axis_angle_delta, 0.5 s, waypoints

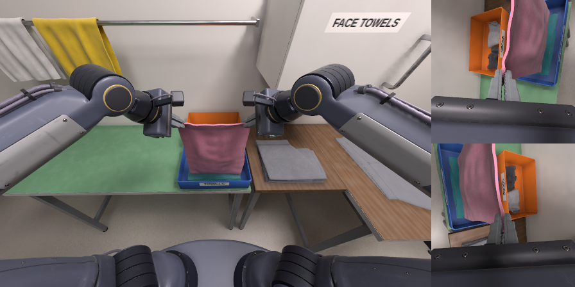R 413 -99 350, 58 33 -75, 79 1 61, 3. L 411 111 350, 58 -32 -75, -79 -1 -61, 4. Base. Head 0 45. Camera 52 0 623, 71 0 -71, 0 -100 0

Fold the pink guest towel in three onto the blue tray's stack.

right position: -0.1 0.2 -0.8; rotation: 0.01 1.00 0.00 0.8; gripper: 0.0
left position: -0.1 0.2 -0.9; rotation: 0.01 1.00 -0.01 0.8; gripper: 0.0
base: 0.0 0.0 0.0
